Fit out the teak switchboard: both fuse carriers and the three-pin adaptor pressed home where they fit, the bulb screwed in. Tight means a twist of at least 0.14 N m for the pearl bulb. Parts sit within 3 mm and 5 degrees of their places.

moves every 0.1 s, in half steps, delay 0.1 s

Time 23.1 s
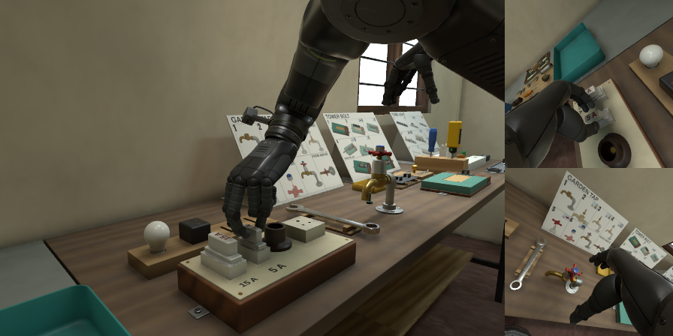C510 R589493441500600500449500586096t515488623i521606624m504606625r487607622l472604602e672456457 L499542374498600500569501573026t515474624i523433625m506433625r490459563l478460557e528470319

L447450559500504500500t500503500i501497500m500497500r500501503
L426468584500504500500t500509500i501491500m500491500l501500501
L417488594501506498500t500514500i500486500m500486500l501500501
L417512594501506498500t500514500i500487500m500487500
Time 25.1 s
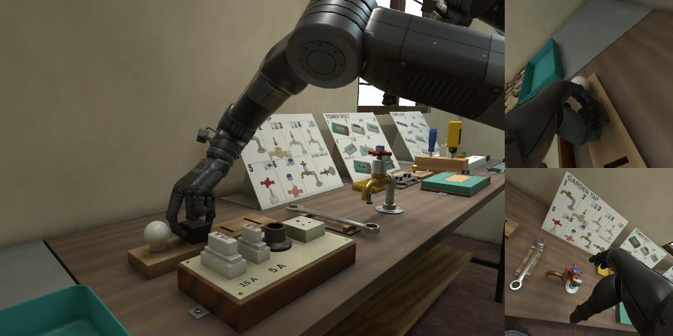C510 R589493441500600500449500586096t515488623i521606624m504606625r487607622l472604602e672456457 L471554405500600500573500568047t515484624i524423625m506422625r490459566l478461559e526476358

Lt500501500i500505500m500505500
L503492499t500495499i499502500m500502499
L503472499t501481497i499507499m500507498r500500497l501500498
L505446499499506502500t503467491i498512497m500512496
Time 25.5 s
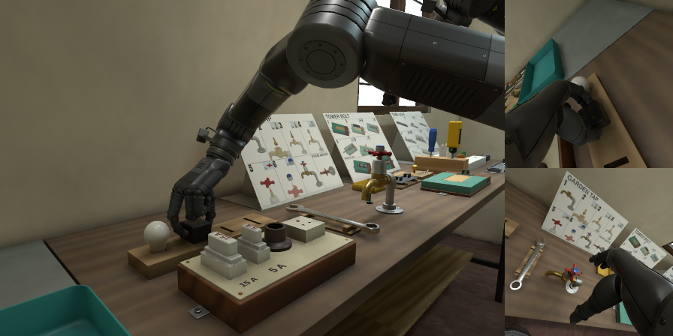C510 R589493441500600500449500586096t515488623i521606624m504606625r487607622l472604602e672456457 L471554405500600500573500568043t515484624i524426625m506426625r490459566l478461559e526476358

L516426496499534502500t503465490i499516496m499515495r500500497l501500497
L529418494500566500500t503466489i498518495m499518494r500500497
L537426492500586500500r500500497l500500498
L543442491500592500500r500500497l500500498
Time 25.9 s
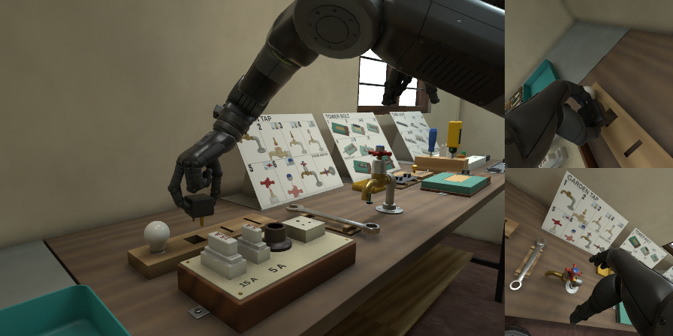C510 R590493441500600500449500586096t515488623i521606624m504606625r487607622l472604602e672456457 L475539404500600500591500542040t515481624i523426625m506426625r490460562l479460556e527468347

L549464492498590499500i499518496r500500497l500500498
L553478495498590499500
L554490493500590500500r500499497l500499498
L555494491500592500500
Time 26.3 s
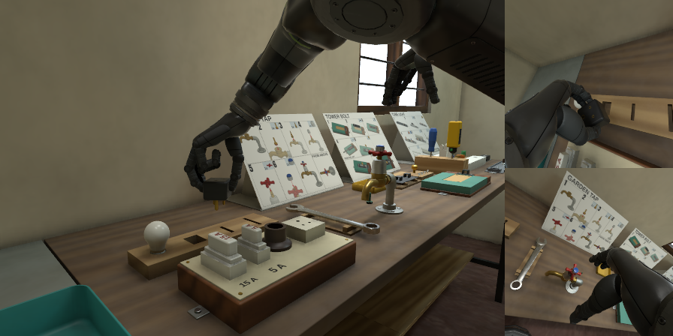C510 R589493441500600500449500586096t515488623i521606624m504606625r487607622l472604602e672456457 L484533403500600499597500477040t515481624i524426625m506426625r490460559l479460554e527469324

L555496491500592500500
L552498492500592500500r500499498l500499498
L552498492500592500500
L554498493498592499500
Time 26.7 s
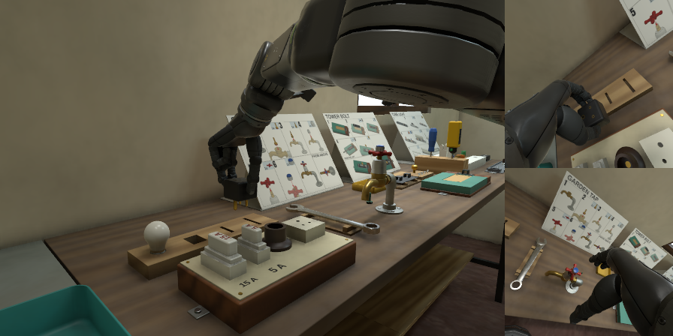C510 R589493441500600500449500586096t515488623i521606624m504606625r487607622l472604602e672456457 L495533401499600500562500422040t515481624i524426625m506426625r490458557l478459552e527485306

L554496493498590499500r499498499
L555496491500592500500
L556496489500592500500
L560498490498592499500
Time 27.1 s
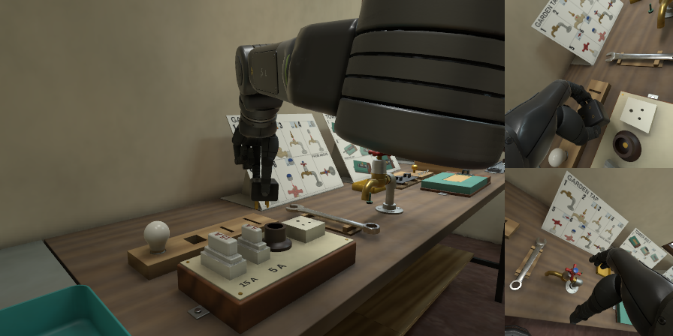C510 R589493441500600500449500586096t515488623i521606624m504606625r487607622l472604602e672456457 L506532400499600500501500400040t515481624i524426625m506426625r490457556l478459551e527494302

L566498488498592499500e493476524
L568500488498588499500e492476528
L560512490499572497500e493474531
L546518493498554499500e495478523
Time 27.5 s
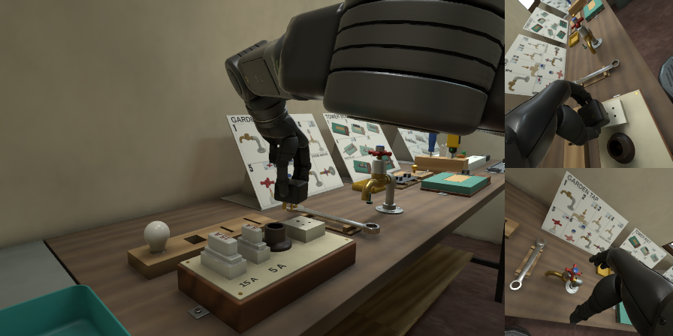C510 R589493441500600500449500586096t515488623i521606624m504606625r487607622l472604602e672456457 L519533398499600501441500420040t515481624i524426625m506426625r490457556l478459551e526490306

L526514495498528499500
L512504496498510499500
L504498498498502499500
hold
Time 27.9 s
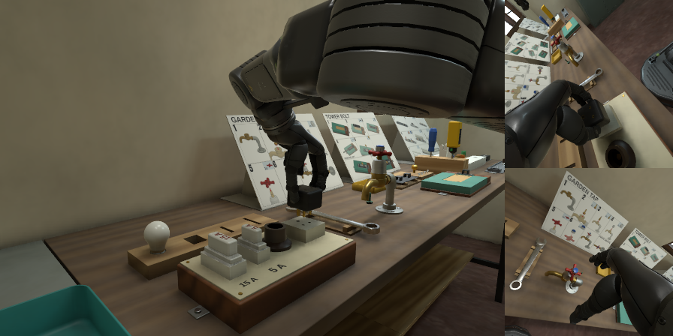C510 R589493441500600500449500586096t515488623i521606624m504606625r487607622l472604602e672456457 L524536397499600500427500432040t515481624i524426625m506426625r490457556l478459551e526487309

hold
L500502500498500496500
L499506502494500494500
L499508502
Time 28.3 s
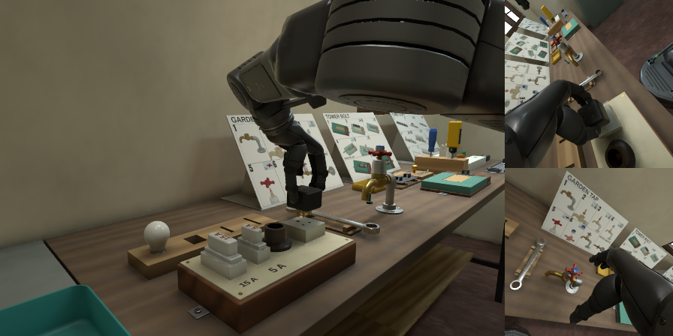C510 R589493441500600500449500586096t515488623i521606624m504606625r487607622l472604602e672456457 L523537397502600498427500432040t515481624i524426625m506426625r490457556l478459551e525486311

L502506501
L503508499
L503510499
L503512499
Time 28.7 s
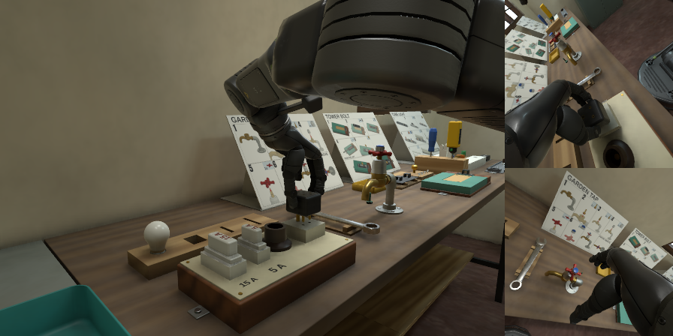C510 R589493441500600500449500586096t515488623i521606624m504606625r487607622l472604602e672456457 L523539397502600497427500432040t515481624i524426625m506426625r490457556l478459551e525485312

L503510499
L503506499
hold
L503500499
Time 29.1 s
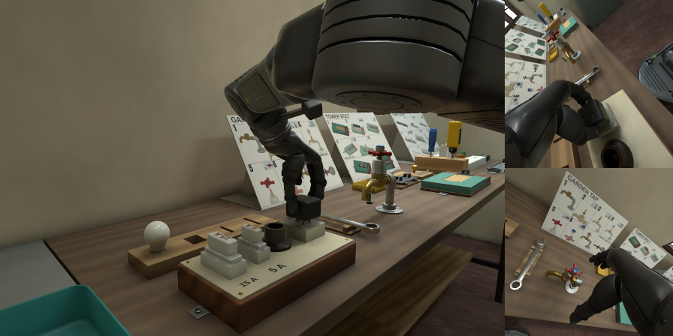C510 R589493441500600500449500586096t515488623i521606624m504606625r487607622l472604602e672456457 L523541397502600497427500432040t515481624i524426625m506426625r490457556l478459551e525486312

hold
Lt503464488i498519495m499518494
L503506499t503462487i498521495m499519494
L503516499t503461486
L503520499
L501524498
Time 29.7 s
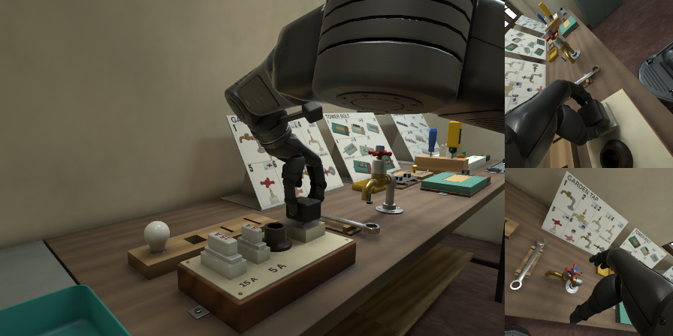C510 R590493441500600500449500586096t515488623i521606624m504606625r487607622l472604602e672456457 L523542397502600498427500432040t515481624i524426625m506426625r490457556l478459551e525486312

L501524498
L501526498
L501524498
L501520498
